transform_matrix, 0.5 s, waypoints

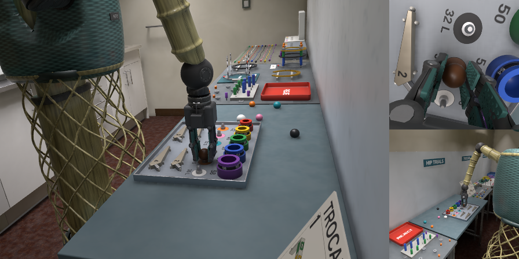R 634 -335 40, 0 0 -100, 100 6 0, 31. Base. Camera 919 -1126 431, -34 87 -35, 94 33 -9
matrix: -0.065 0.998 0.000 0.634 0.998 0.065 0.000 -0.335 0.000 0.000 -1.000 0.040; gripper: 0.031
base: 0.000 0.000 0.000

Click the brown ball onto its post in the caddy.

matrix: -0.065 0.998 0.000 0.635 0.998 0.065 0.001 -0.335 0.001 0.000 -1.000 0.043; gripper: 0.050
base: 0.000 0.000 -0.001
